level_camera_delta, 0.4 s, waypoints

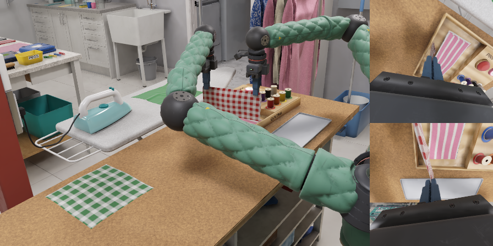R 250 525 1384, 0 100 0, 47 0 88, 2. L 62 525 1483, 0 100 -1, 47 0 89, 2. Base. Camera 706, -2 42 91, 100 5 0

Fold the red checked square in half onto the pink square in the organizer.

R520500551500512500502 L533500571501513501504 B500500500
